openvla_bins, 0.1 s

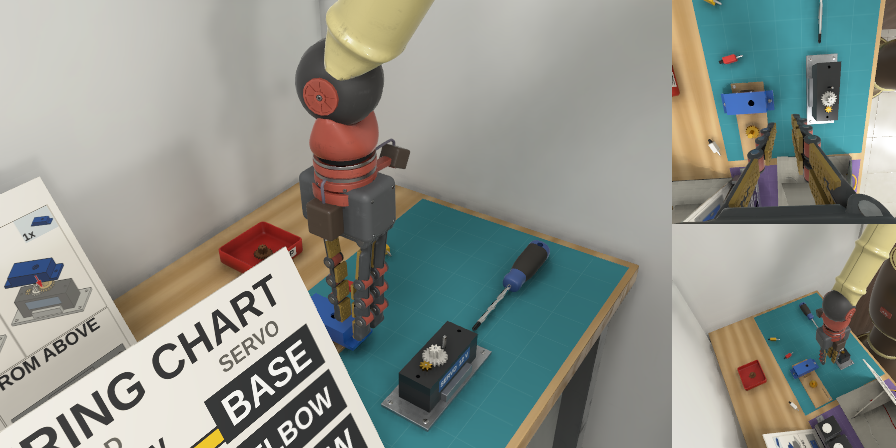R 22 99 781, 7 84 54, 77 31 -56, 25. Camera 613, -5 -83 -55

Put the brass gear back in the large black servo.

113 127 132 128 127 127 49
